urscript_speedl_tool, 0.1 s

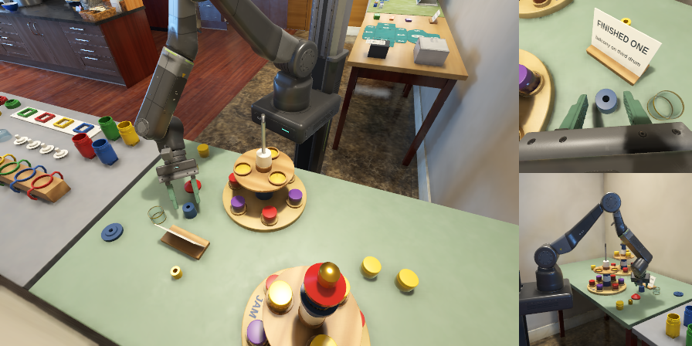R -231 576 446, 22 73 -64, -95 0 -32, 54. Base. Camera 626, -2 72 70, 100 3 0

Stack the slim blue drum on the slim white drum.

speedl(in_tool([-0.026, -0.001, 0.066, 0.00, 0.00, 0.00]), a=5)
rq_move(129)
set_base([0.000, 0.000, 0.00])
